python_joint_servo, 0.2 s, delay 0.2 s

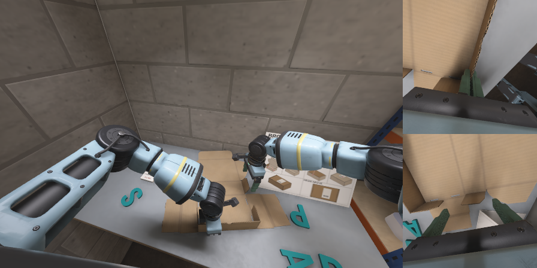R joints 95 26 -113 77 94 -66 -50, 516 -171 111, 0 1 -100, 98 18 1, 100. L joints 93 6 -122 102 78 -59 21, 318 -3 56, 0 -1 -100, -98 -20 0, 3. Torso joints 519. Base. Camera 94 10 660, 81 9 -58, 11 -99 0
right.servo_j([1.661, 0.451, -1.971, 1.341, 1.644, -1.154, -0.872])
right.gripper.move(0.100)
left.servo_j([1.628, 0.111, -2.122, 1.783, 1.364, -1.029, 0.373])
left.gripper.move(0.003)
torso.move(0.519)
base.move(0.000, 0.000, 0.000)

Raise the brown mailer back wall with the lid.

right.servo_j([1.602, 0.408, -2.006, 1.249, 1.641, -1.087, -0.891])
left.servo_j([1.612, 0.105, -2.133, 1.758, 1.358, -1.026, 0.386])
left.gripper.move(0.000)
torso.move(0.518)
